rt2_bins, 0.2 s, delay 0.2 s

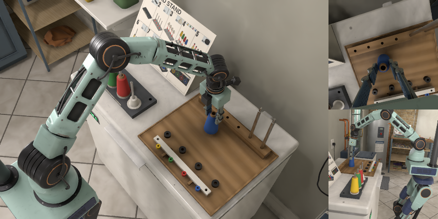R 616 -142 112, 9 -1 -100, -9 -100 0, 41. Base. Camera -35 -552 1209, 40 42 -82, 72 -70 -1

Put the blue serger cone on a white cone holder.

0 128 129 139 128 128 130 198 128 128 128
